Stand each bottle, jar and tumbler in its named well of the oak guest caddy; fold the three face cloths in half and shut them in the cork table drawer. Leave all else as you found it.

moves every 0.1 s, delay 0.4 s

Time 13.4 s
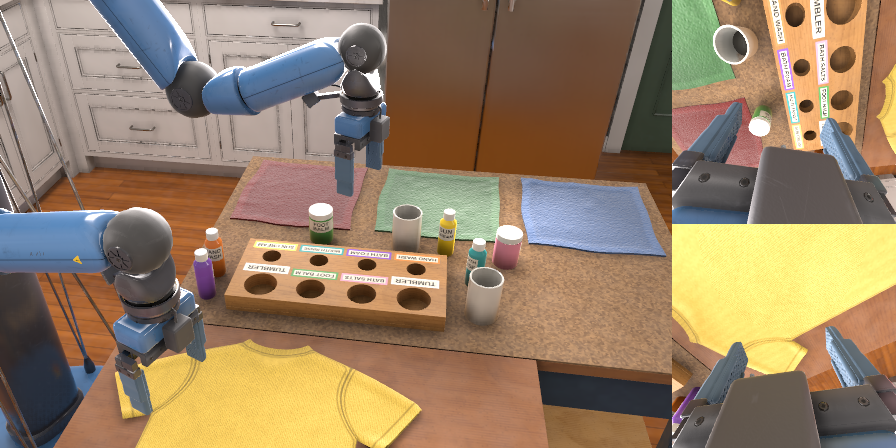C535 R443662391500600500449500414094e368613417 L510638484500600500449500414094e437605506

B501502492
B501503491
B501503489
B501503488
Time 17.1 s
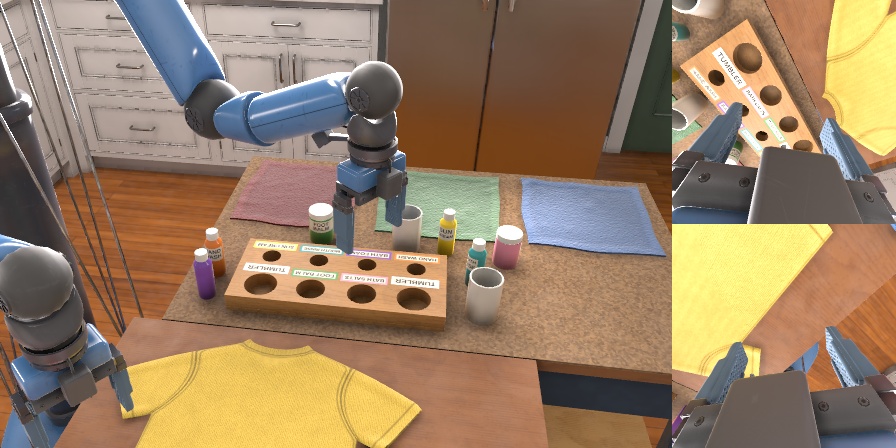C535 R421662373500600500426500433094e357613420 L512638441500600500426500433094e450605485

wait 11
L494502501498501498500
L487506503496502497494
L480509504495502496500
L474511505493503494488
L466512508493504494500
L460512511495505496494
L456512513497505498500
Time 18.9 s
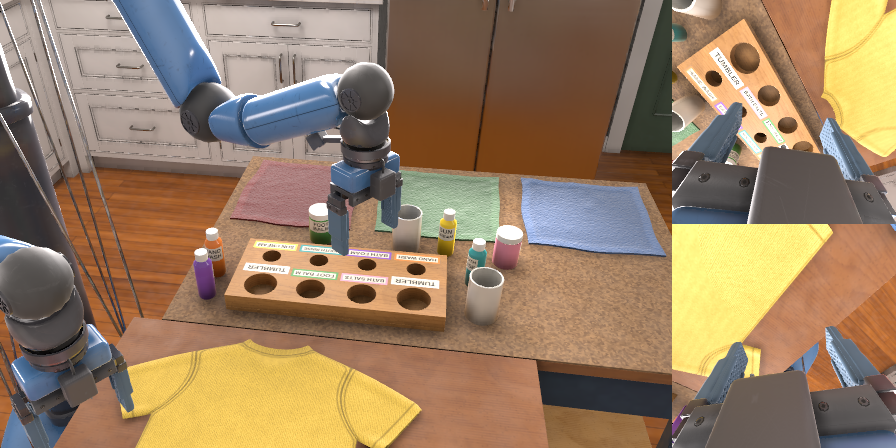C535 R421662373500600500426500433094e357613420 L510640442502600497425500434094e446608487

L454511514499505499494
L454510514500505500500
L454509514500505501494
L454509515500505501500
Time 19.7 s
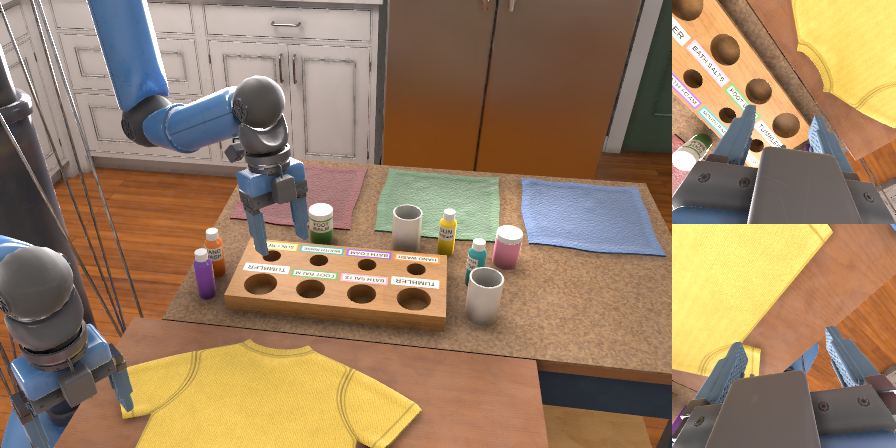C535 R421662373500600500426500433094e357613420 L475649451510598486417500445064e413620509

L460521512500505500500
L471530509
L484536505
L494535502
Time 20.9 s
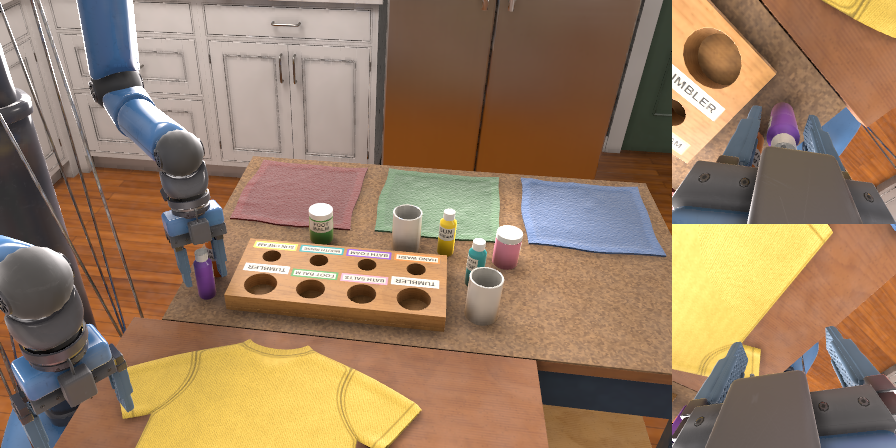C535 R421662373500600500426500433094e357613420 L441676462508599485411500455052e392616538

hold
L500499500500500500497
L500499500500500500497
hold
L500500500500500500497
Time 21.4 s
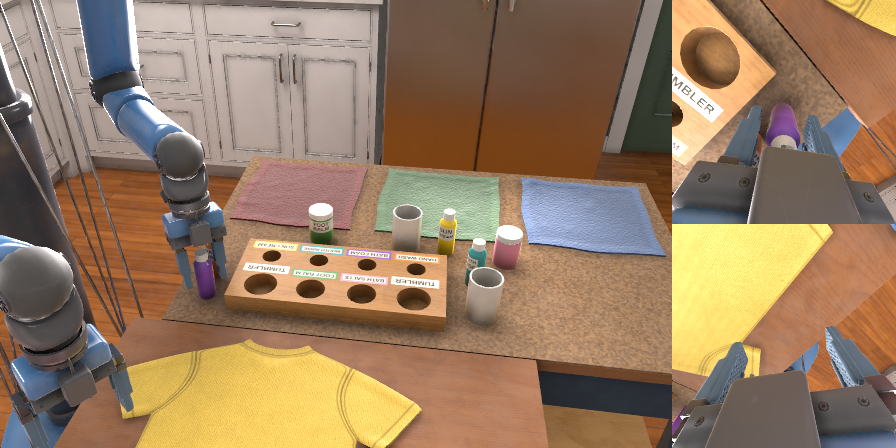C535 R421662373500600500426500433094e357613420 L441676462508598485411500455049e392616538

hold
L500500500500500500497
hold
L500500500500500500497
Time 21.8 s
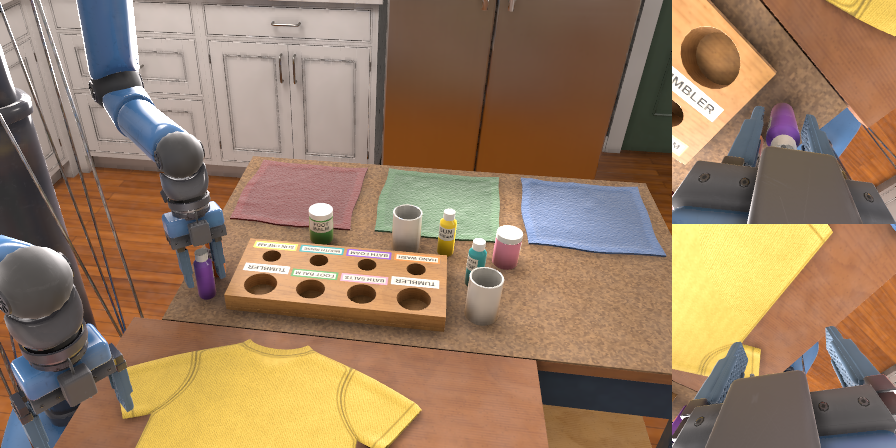C535 R421662373500600500426500433094e357613420 L441676462508598485411500455043e392616538

hold
L500499500500500500497
hold
L500500500500500500497
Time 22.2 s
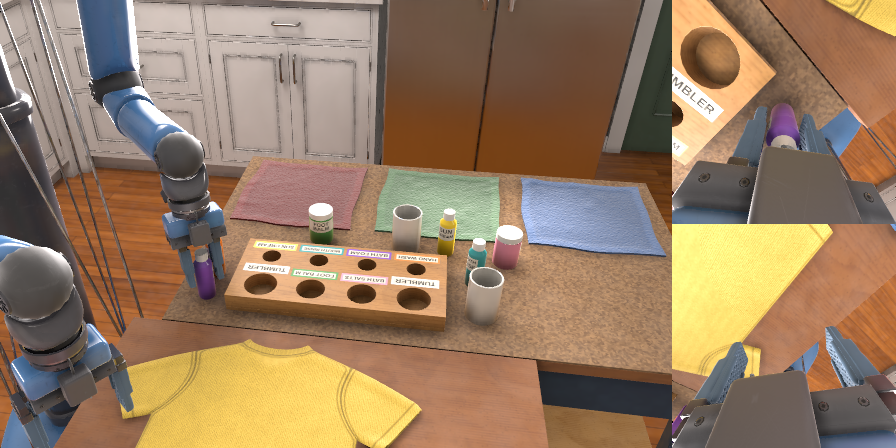C535 R421662373500600500426500433094e357613420 L441676462508599485411500455037e392616538

hold
L500500500500500500497
hold
L500500500500500500497
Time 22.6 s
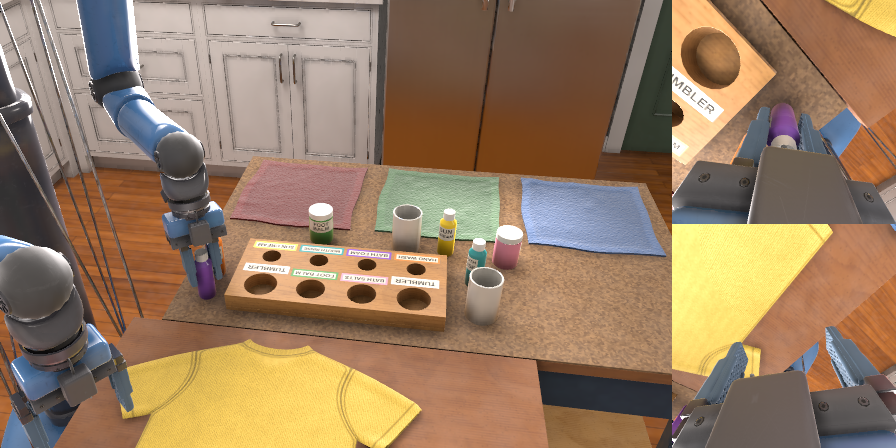C535 R421662373500600500426500433094e357613420 L441676462508599485411500455034e392616538

hold
L500500500500500500497
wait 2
L500493500
L500486500
L500478500
L503473501
L515474502500498500500
L528479504500495500500
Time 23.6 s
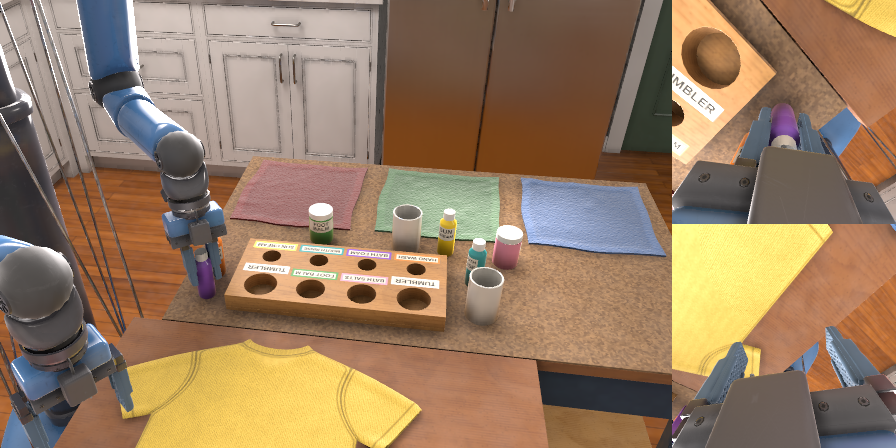C535 R421662373500600500426500433094e357613420 L441675462508599485411500455031e392616538

L539488505500493500500
L545496506500492500500
L547500506500492500500
L547501507500492500500
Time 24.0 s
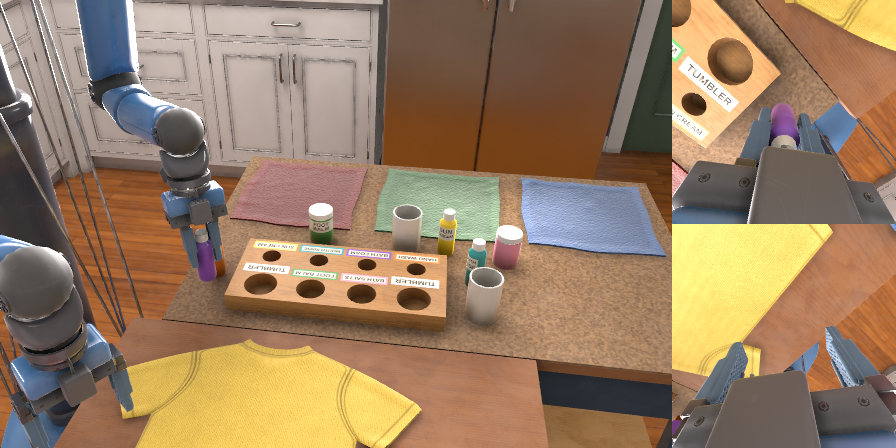C535 R421662373500600500426500433094e357613420 L444665462508598485411500454031e392616535

L547500507500492500500
L547500507501492499500
L547500506501492499500
L547500506500492500500
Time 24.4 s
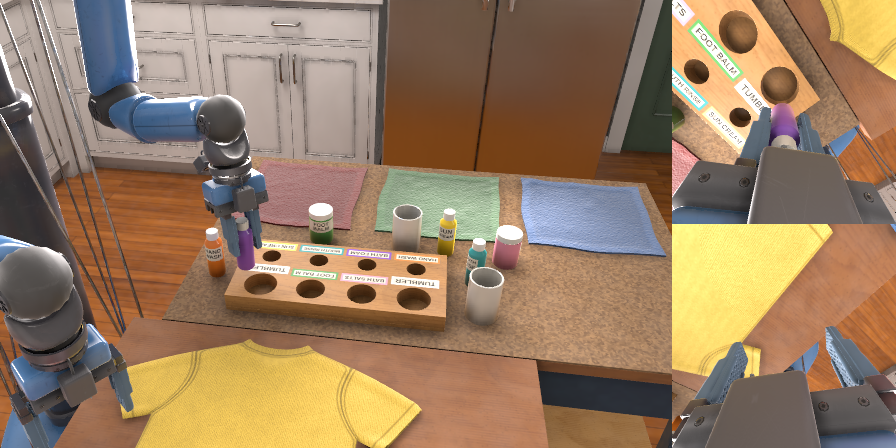C535 R421662373500600500426500433094e357613420 L463662465509598485417499445031e396619523

L547499507500491500500
L546499507500491499500
L543500506500492499500
L538501505500493500500
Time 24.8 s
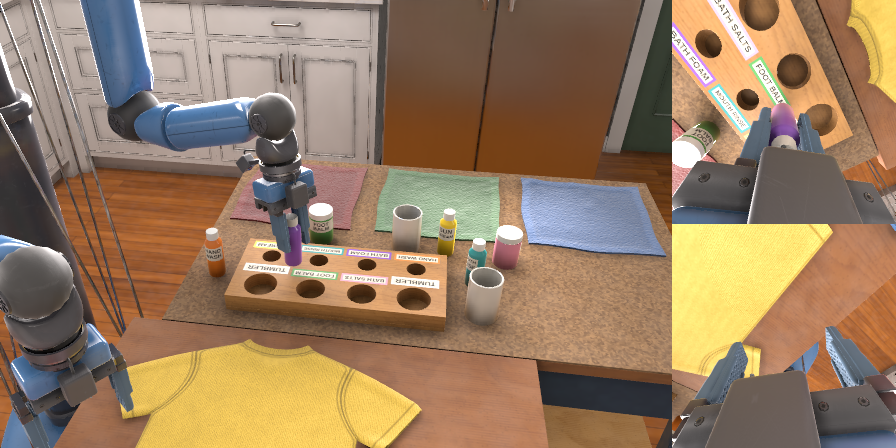C535 R421662373500600500426500433094e357613420 L483662468511599487424500435031e409620514

L530504504500494500500
L522507503
L512509502500499499500
L504509501
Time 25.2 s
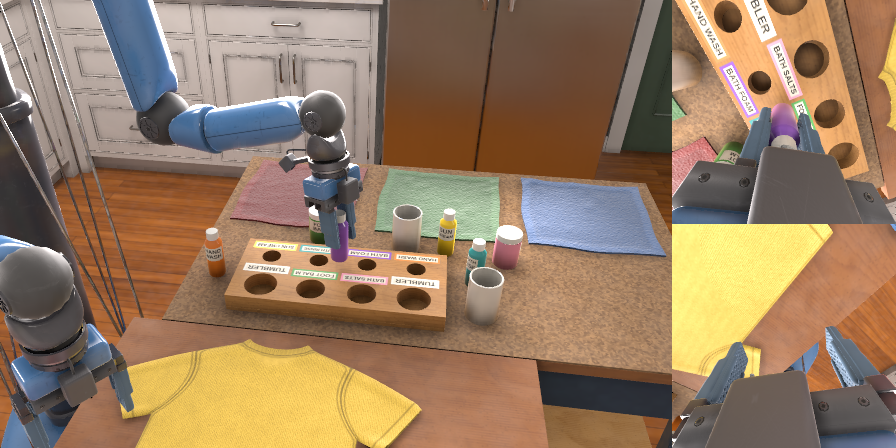C535 R421662373500600500426500433094e357613420 L504662471512598488433499426031e423619507

L500505501
hold
hold
hold
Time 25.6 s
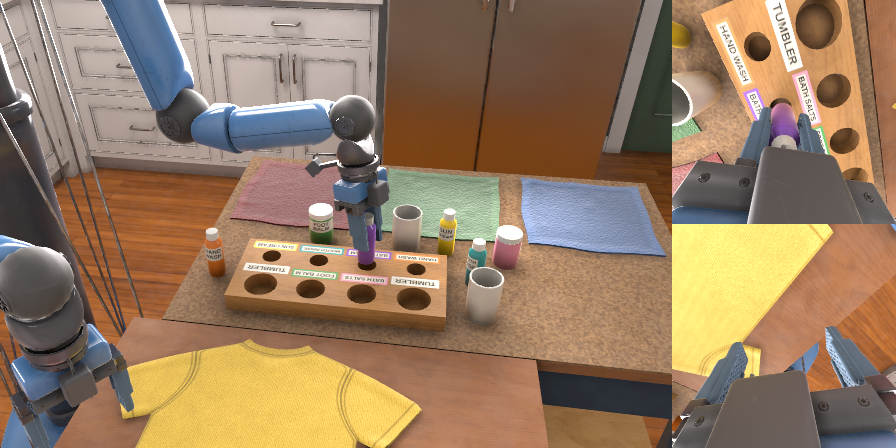C535 R421662373500600500426500433094e357613420 L514665472513598488437499422031e431617505

L500500500
L500502500
L500504500
L500504500
L500504500
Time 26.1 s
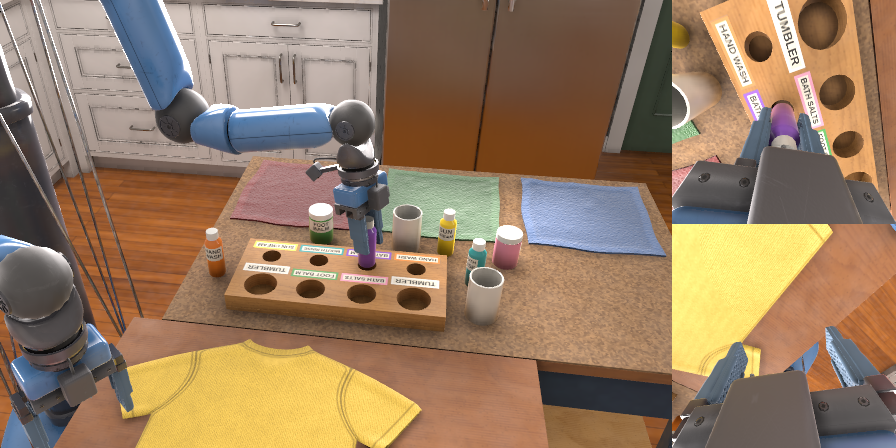C535 R421662373500600500426500433094e357613420 L514667472513598489437499422031e431617506

L500505500
L500505500
L500505500
L500505500
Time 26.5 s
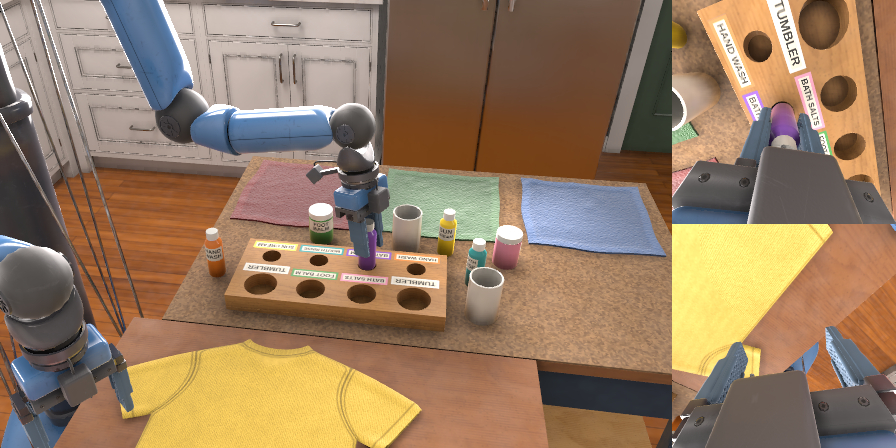C535 R421662373500600500426500433094e357613420 L514668472513598489437499422031e431617506

L500504500
L499504500
L499505500
L500505500
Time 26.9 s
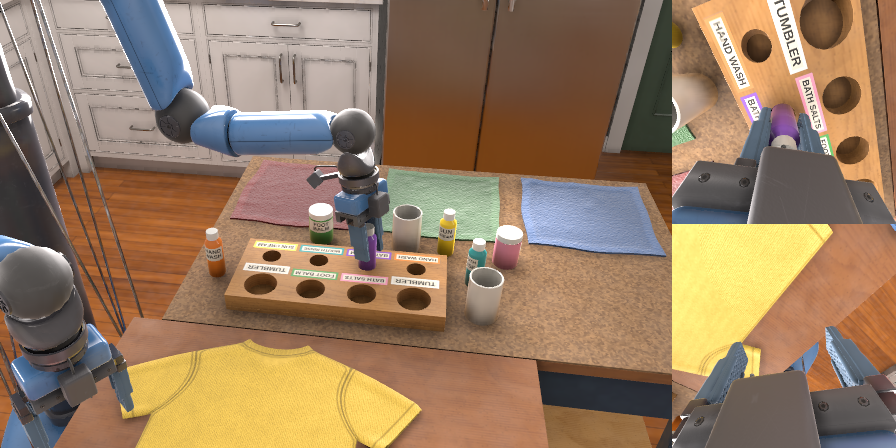C535 R421662373500600500426500433094e357613420 L514671472513598489437499422031e431617506

L500504500
L500504500
hold
L500500500
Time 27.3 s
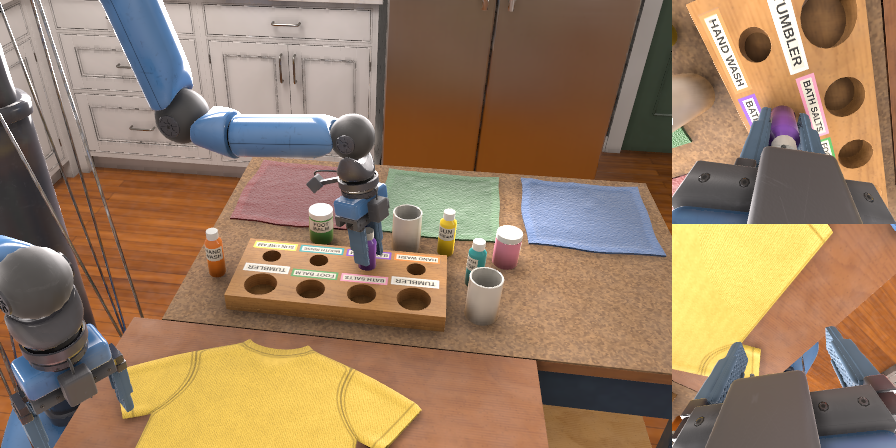C535 R421662373500600500426500433094e357613420 L514673472513598489437499422031e431617506

hold
hold
hold
hold
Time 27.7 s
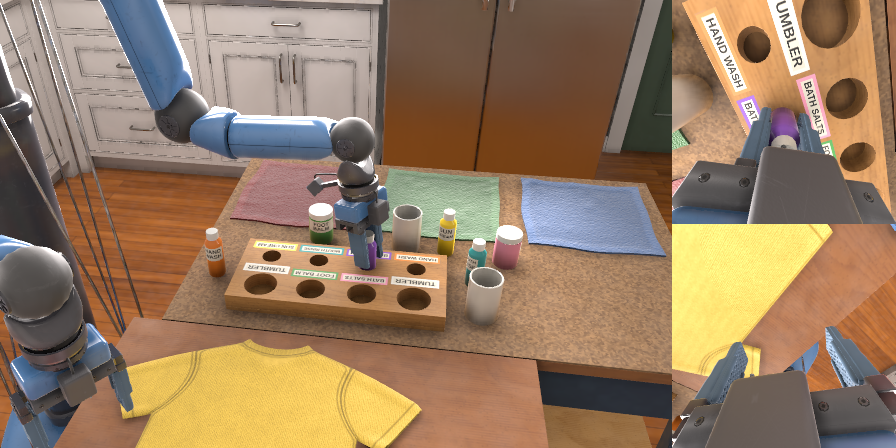C535 R421662373500600500426500433094e357613420 L514674472514598489437500422031e431617506

hold
L500500500500500500519
hold
hold
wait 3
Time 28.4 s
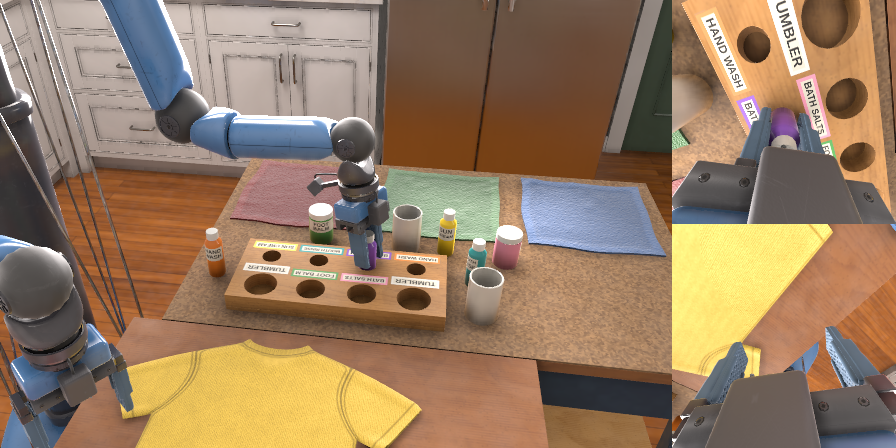C535 R421662373500600500426500433094e357613420 L514674472513598489437500422031e431617506

hold
hold
L499492501
L499484501
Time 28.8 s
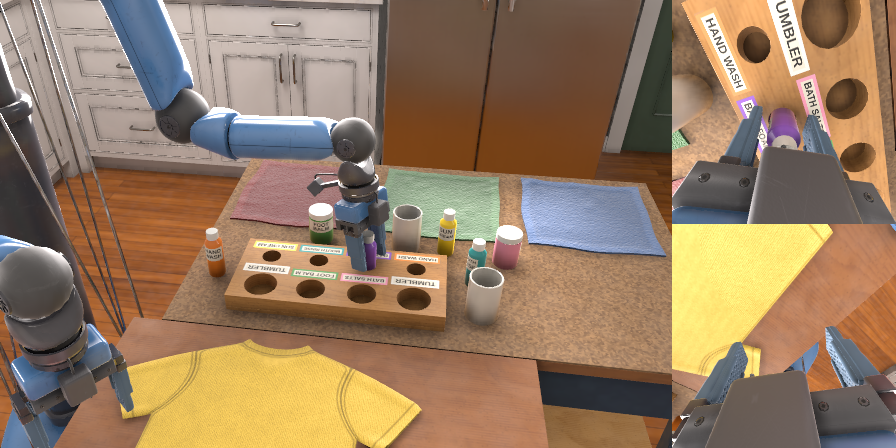C535 R421662373500600500426500433094e357613420 L514674472513598489437500422050e431617505

L500477500
L500471500
L502464502
L506462507500498500507
L512474514500492500500
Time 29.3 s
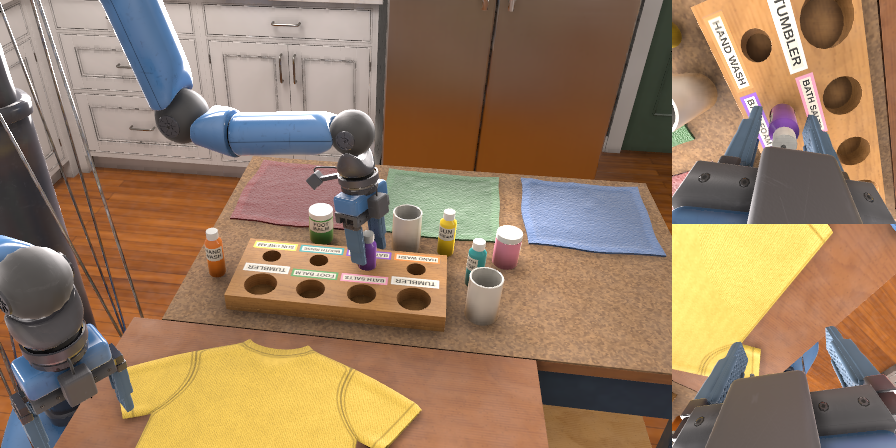C535 R421662373500600500426500433094e357613420 L514670472513598489437500422050e431617506

L518489521500487501514
L522497526501484500500
L524501529501483500507
L524502529500483500500
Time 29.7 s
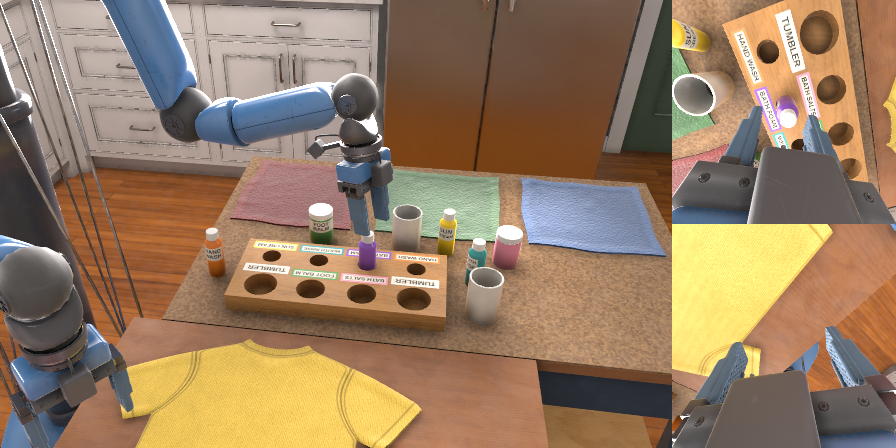C535 R421662373500600500426500433094e357613420 L516655474514598489440500420052e433616505

L523504528500484500505
L520510524501486500500
L516518520501488499500
L510528513500493499500
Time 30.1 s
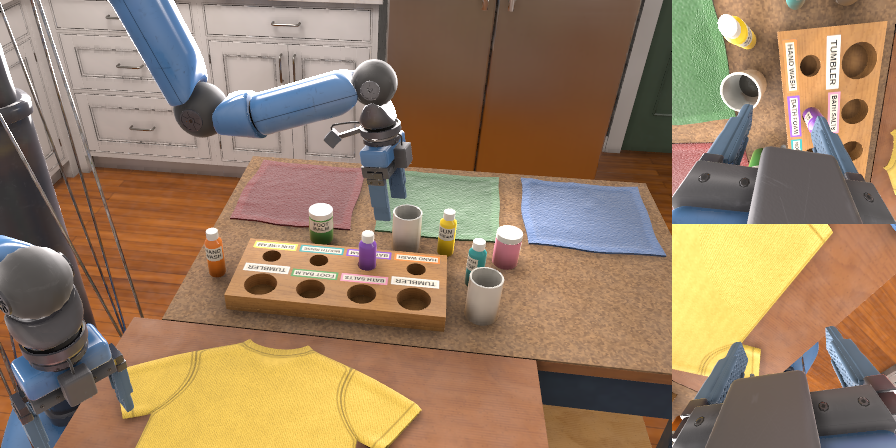C535 R421662373500600500426500433094e357613420 L526654486516599493461500408071e440615506

L505535507
L502533503
L500528501
L500520500
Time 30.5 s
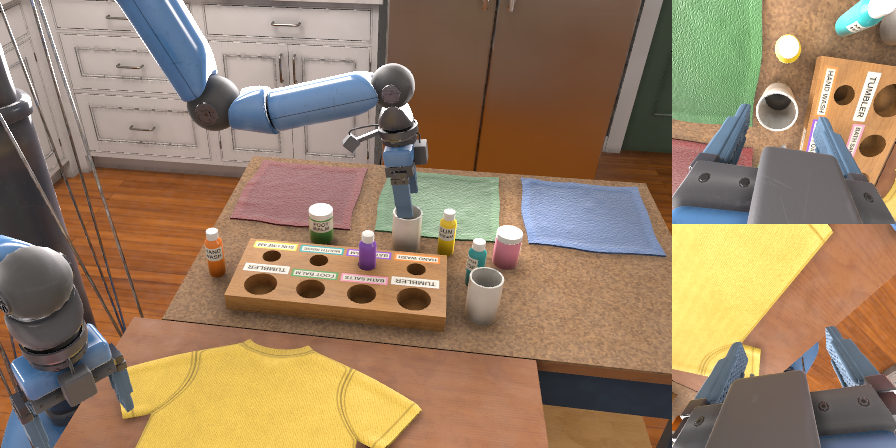C535 R421662373500600500426500433094e357613420 L534660496517598497480500402076e445612508

L500513500
L500506500
hold
hold
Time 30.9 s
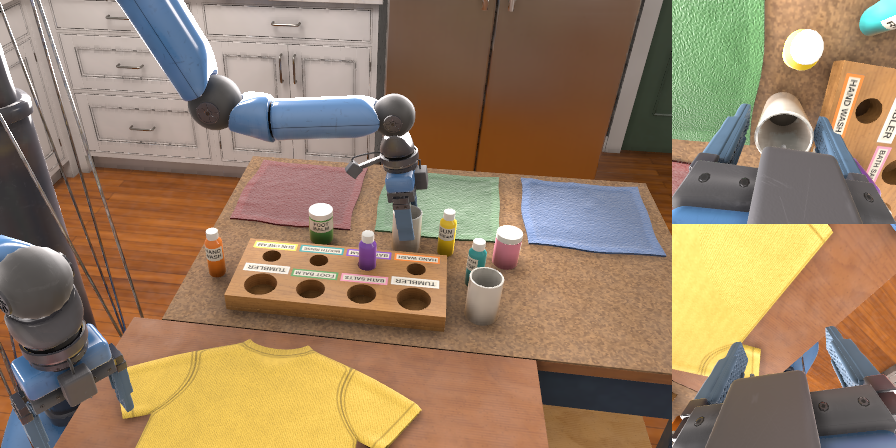C535 R421662373500600500426500433094e357613420 L535673497517598497480500402076e446612509

L499500500500500500497
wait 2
L500499500
hold
L500499500500500500497
hold
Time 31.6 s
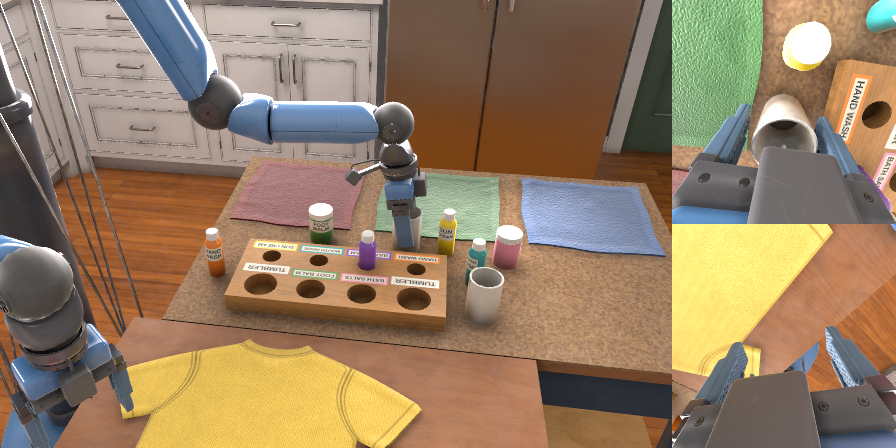C535 R421662373500600500426500433094e357613420 L535676497517598497480500402076e446612509

L500500500500500500497
hold
L500500500500500500497
hold
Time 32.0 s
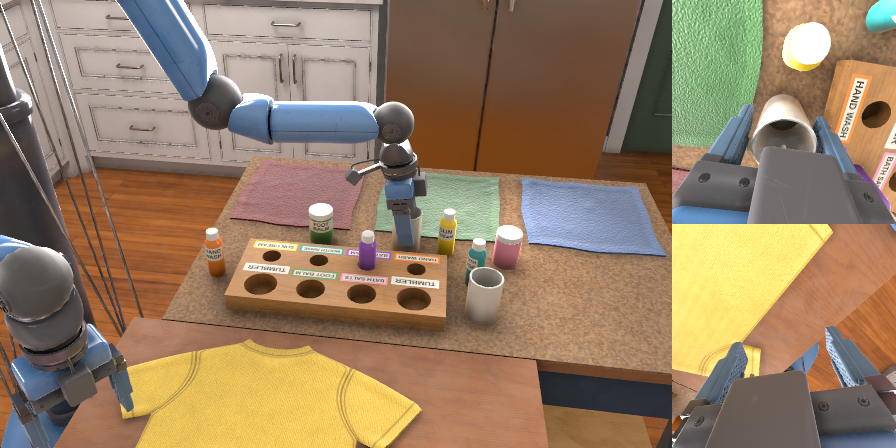C535 R421662373500600500426500433094e357613420 L535676497517598497480500402070e446612509

L499499500500500500497
hold
L500500500500500500497
hold
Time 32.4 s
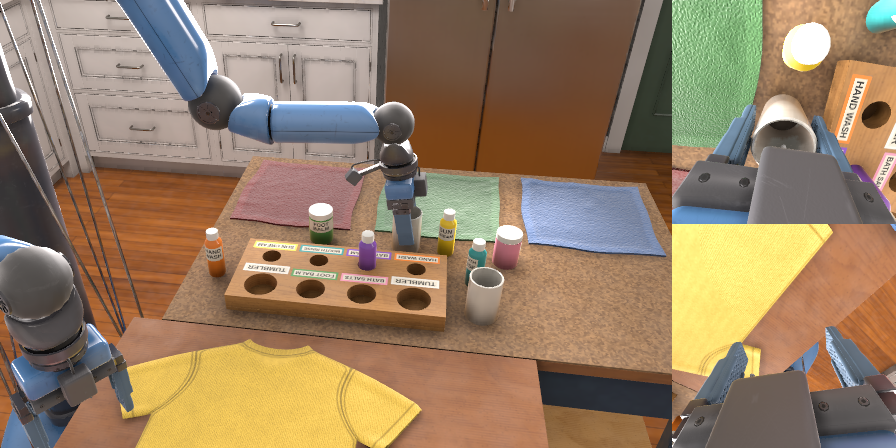C535 R421662373500600500426500433094e357613420 L535676497517598497480500402064e446612509

L500500501500500500497
hold
L500500500500500500497
hold
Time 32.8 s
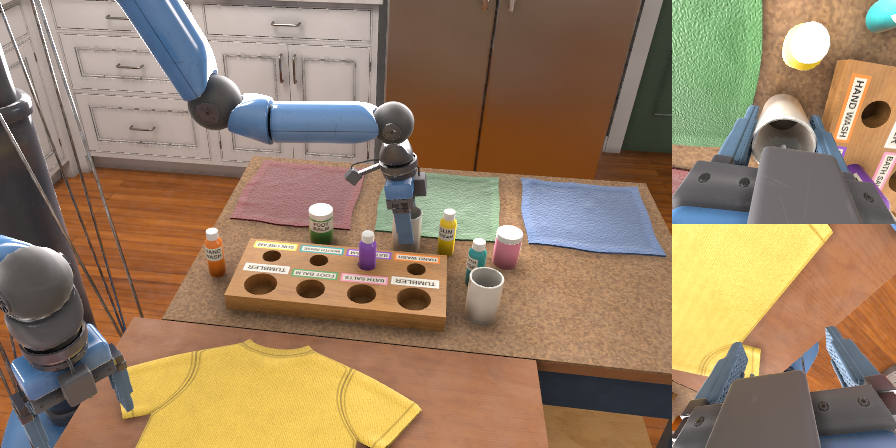C535 R421662373500600500426500433094e357613420 L535676497517598497480500402058e446612509

L500500500500500500497
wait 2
L500493500
L500485500
L500477500
L499471500
L500464500
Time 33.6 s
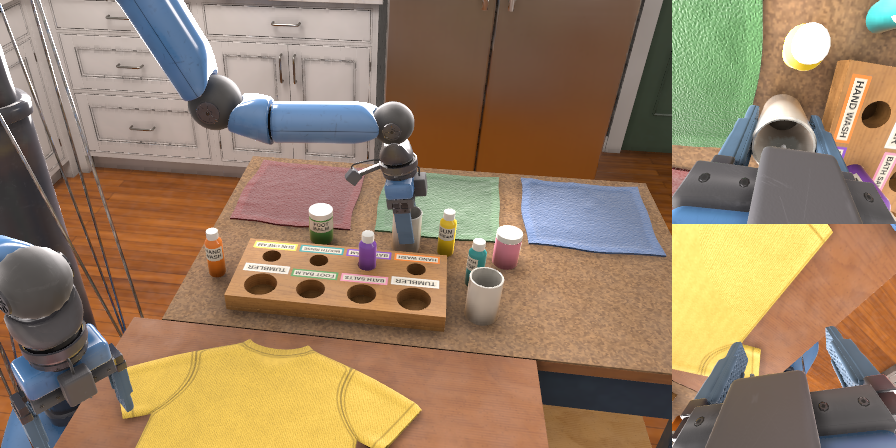C535 R421662373500600500426500433094e357613420 L535676497517598497480500402057e446612509

L499459500
L493458497
L485462492500502500500
L473476485500505500500
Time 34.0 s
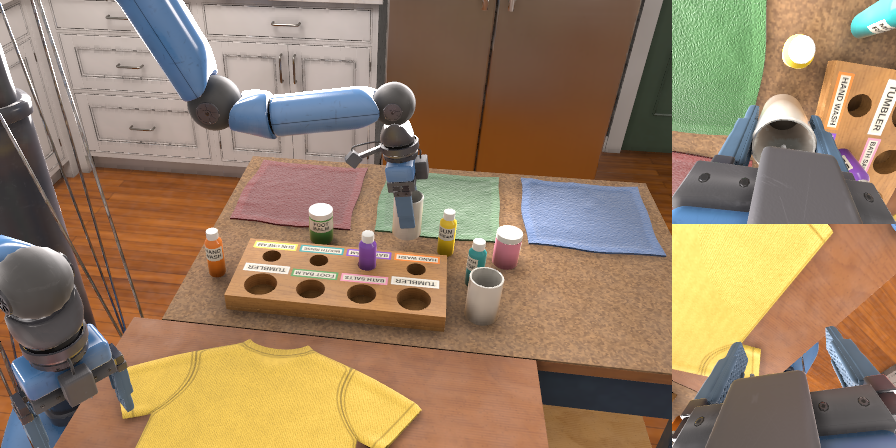C535 R421662373500600500426500433094e357613420 L535667497517598497480500402057e445612509

L463491479500507501500
L458498477500507501500
L458500477500507500500
L458501477500507500500
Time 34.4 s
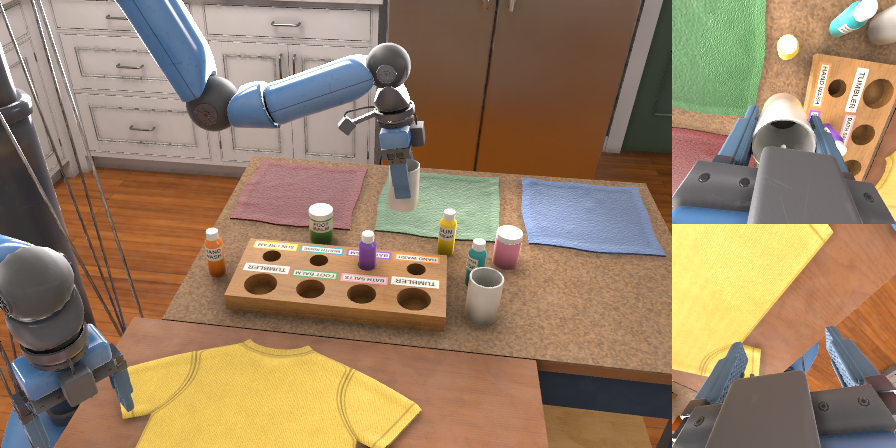C535 R421662373500600500426500433094e357613420 L530648494518598496478500402057e445613508

L458501477500507501500
L458500477500507501500
L458500477499507500500
L458500477499507500500
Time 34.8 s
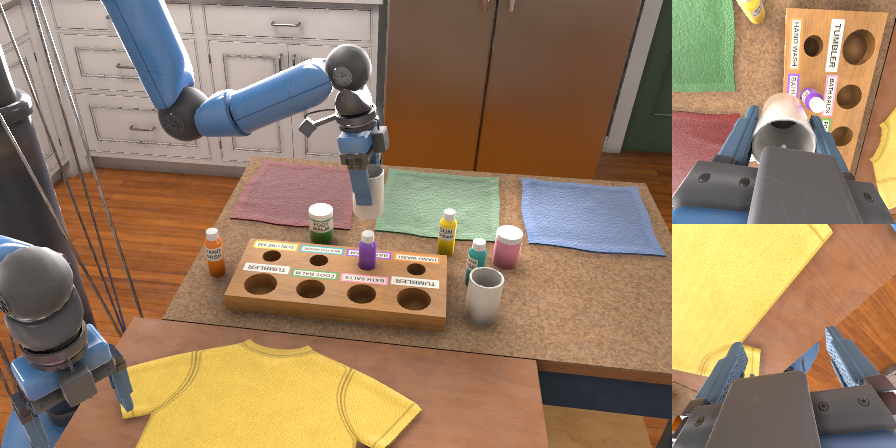C535 R421662373500600500426500433094e357613420 L512647484517598495468501405057e432617508

L458500477500506501500
L458500477500506501500
L459501477500507500500
L460504478500507500500
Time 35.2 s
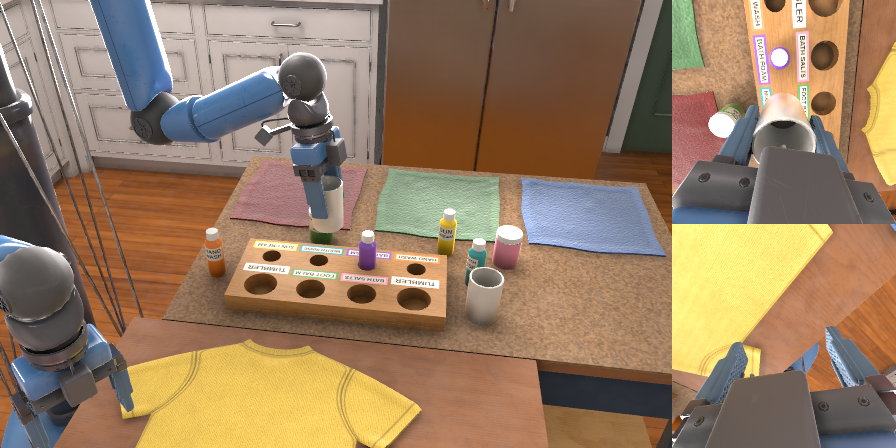C535 R421662373500600500426500433094e357613420 L496647476516598493459500409057e419620509

L463510480499507501500
L475523486
L488533493
L496533498
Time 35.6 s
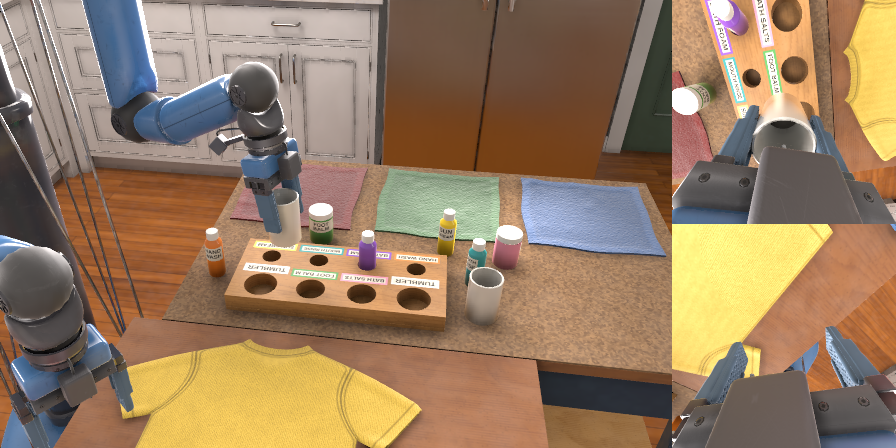C535 R421662373500600500426500433094e357613420 L476648464516598492449501414057e409620513

L500527500
L500519500
L500512500
L499505500
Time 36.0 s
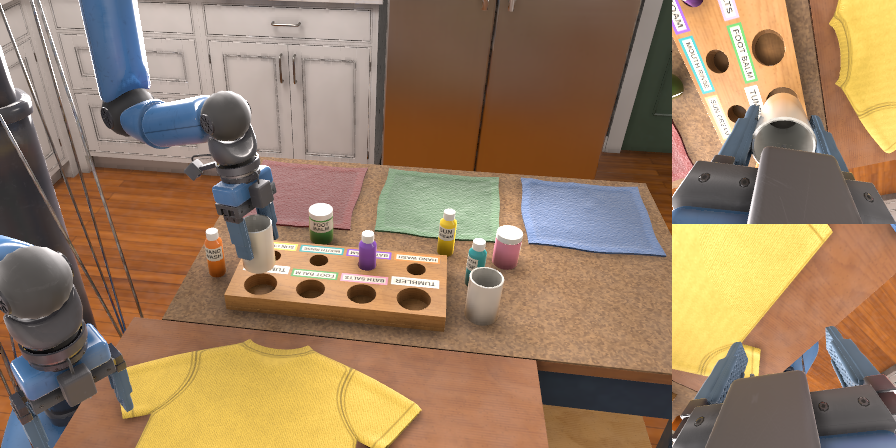C535 R421662373500600500426500433094e357613420 L466659459514599491445500416057e403620519

hold
hold
hold
L500500500
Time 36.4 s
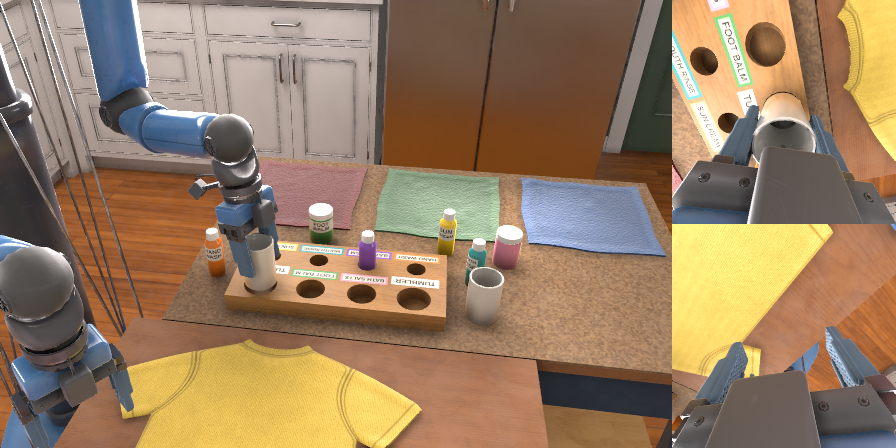C535 R421662373500600500426500433094e357613420 L467666459514599490445500416057e402620520

L500502501
L500503501
L500504501
L500504501
L500504500
L499504500
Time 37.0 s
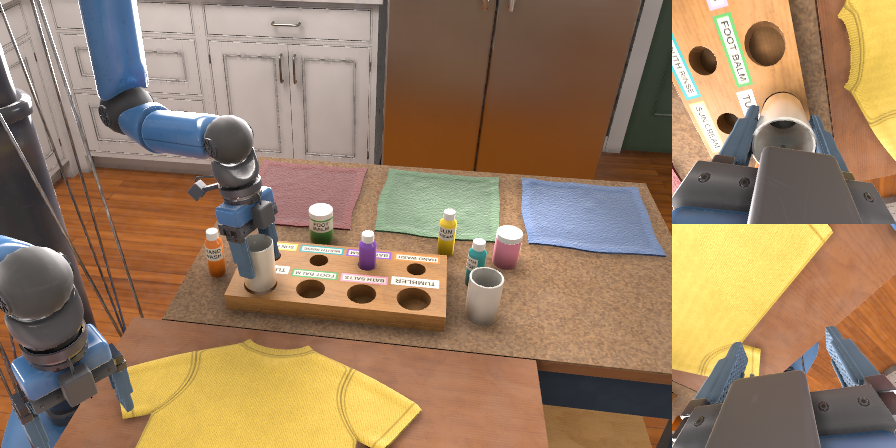C535 R421662373500600500426500433094e357613420 L466667459514599490445500416057e401620520

L499504500
L500504500
L500504500
L500504500
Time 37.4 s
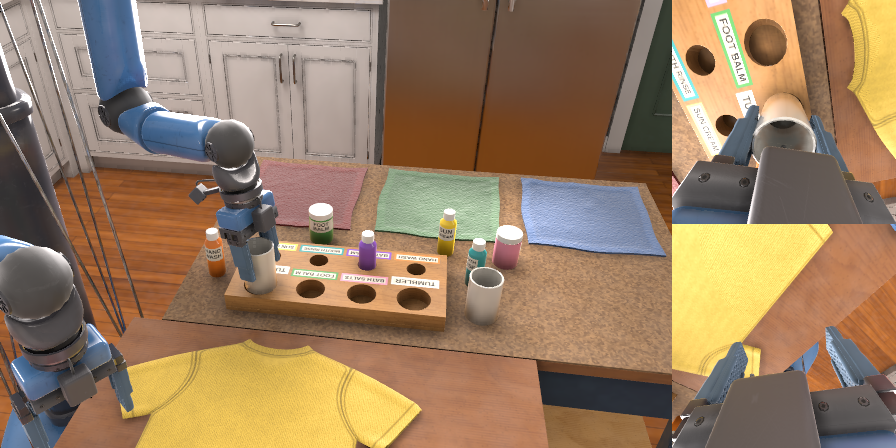C535 R421662373500600500426500433094e357613420 L466669460514599490445500416057e401620521

L500504500
L500504500
L499504500
L499504500
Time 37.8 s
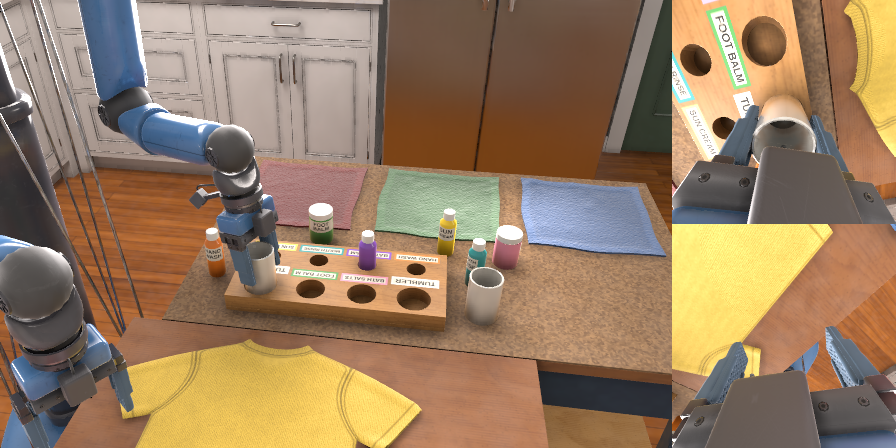C535 R421662373500600500426500433094e357613420 L466671460514599490445500416057e401620521

L500504500
L500504501
L500503501
L500499500500500500500
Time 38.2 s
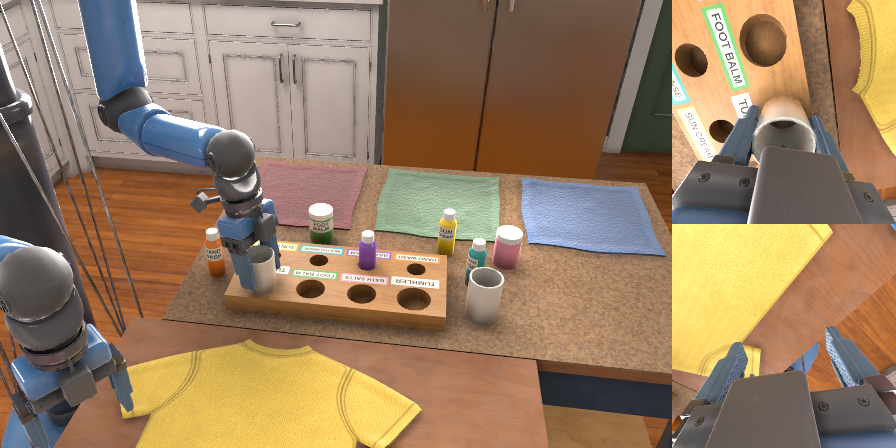C535 R421662373500600500426500433094e357613420 L466673459514599490445500416057e401620521

L499499501
hold
hold
hold
hold
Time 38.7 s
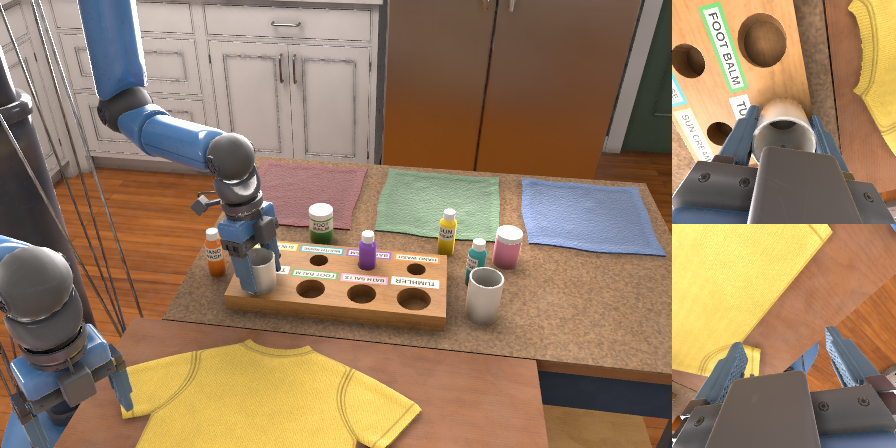C535 R421662373500600500426500433094e357613420 L467674459514598490445500416057e401620521

L500500500500500500517
hold
hold
hold
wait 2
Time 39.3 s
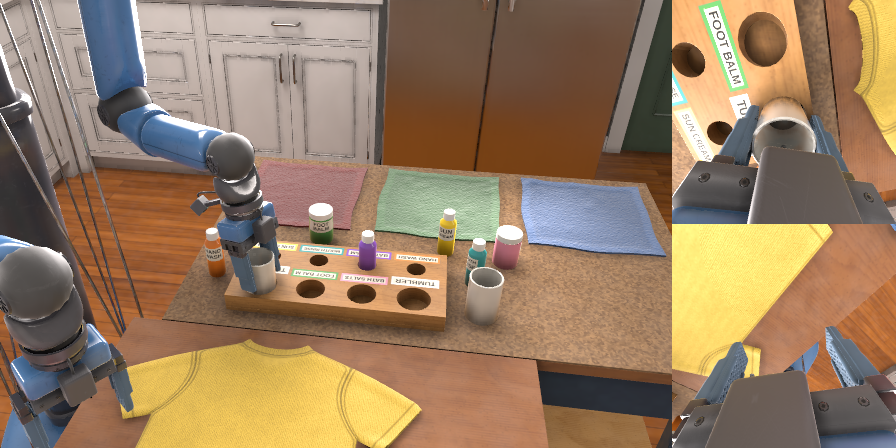C535 R421662373500600500426500433094e357613420 L466674459514598490445499416057e401620521

hold
hold
L500493500
L500484500
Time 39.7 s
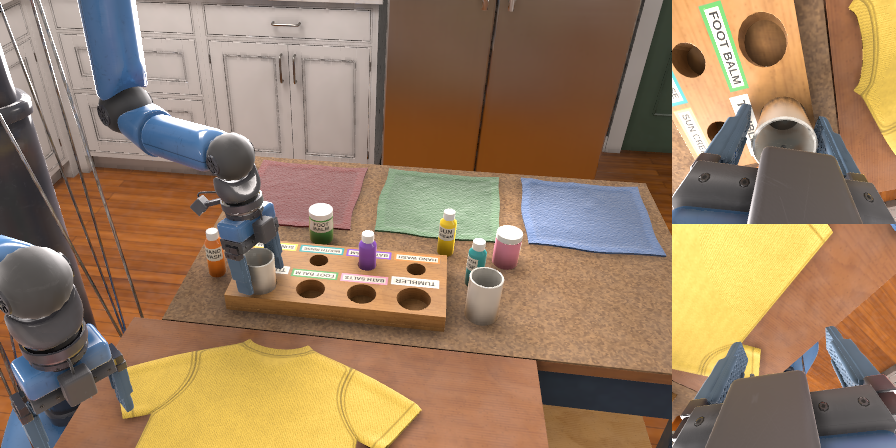C535 R421662373500600500426500433094e357613420 L466674460514598490445499416074e401620521

L500476500
L498470501501501500497
L492467506501502500500
L484468512500503500500
L474481522500505500500
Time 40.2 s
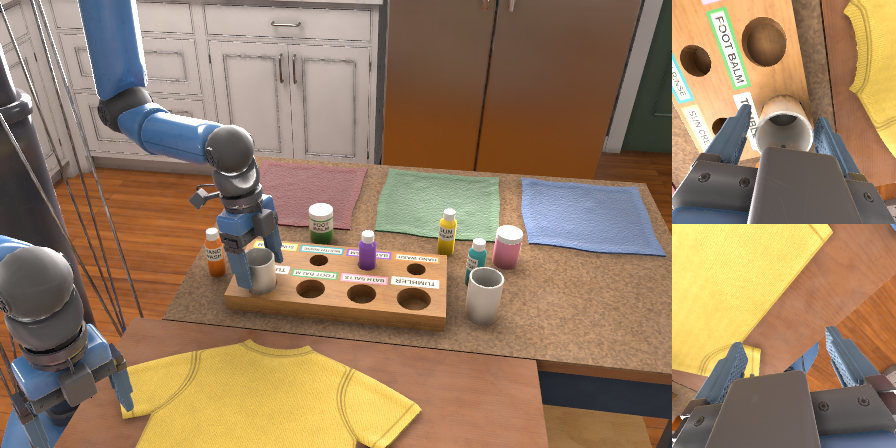C535 R421662373500600500426500433094e357613420 L466670460514598490445499416074e401620521

L466495528500506500497
L462505531501507500500
L464512529501508500497
L475524520500505500500
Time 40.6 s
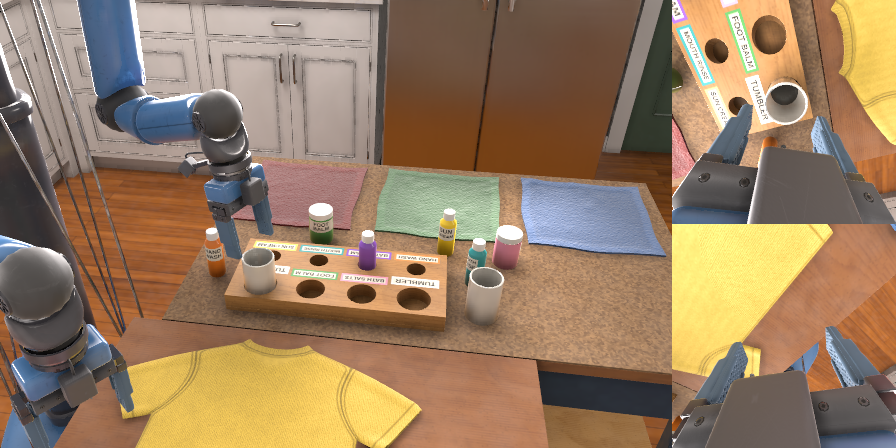C535 R421662373500600500426500433094e357613420 L462656463515598490442500418071e399620523

L486534511500502500497
L494535505
L498530502500500501497
L500521500
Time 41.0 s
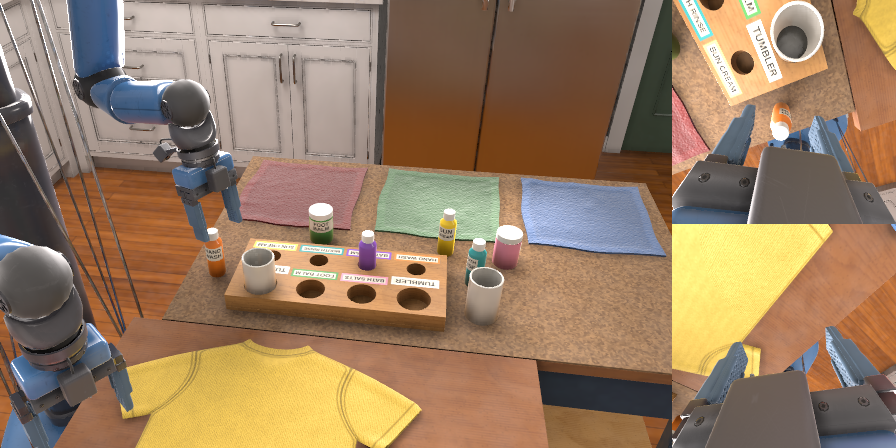C535 R421662373500600500426500433094e357613420 L446660476513598489434501425065e385614538

L500513500500500500497
L500506500
L500502500500500499497
hold
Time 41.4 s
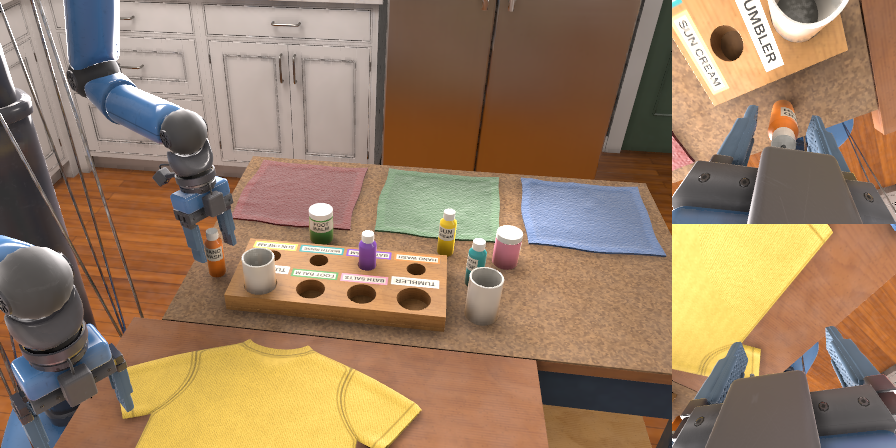C535 R421662373500600500426500433094e357613420 L444674478513599489433500426059e381611542

hold
L500499500500499501497
hold
L500499500500500500497
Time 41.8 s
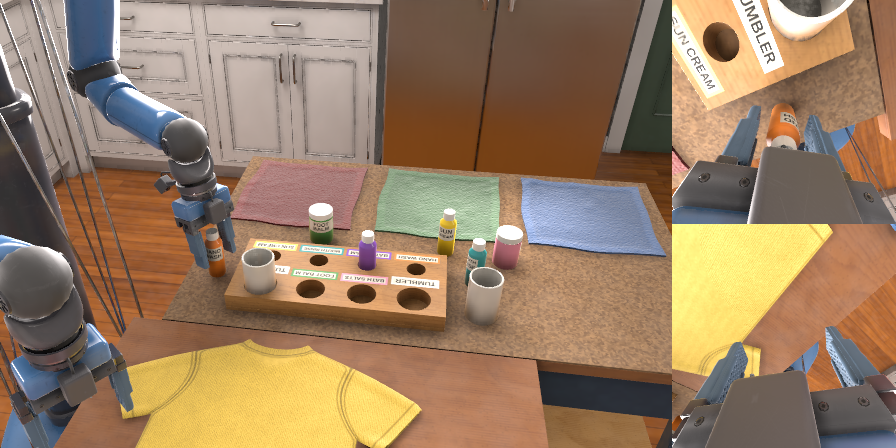C535 R421662373500600500426500433094e357613420 L444677478513599489433501426053e381612542

L500500500
L500500500500500500497
hold
L500500500500500500497
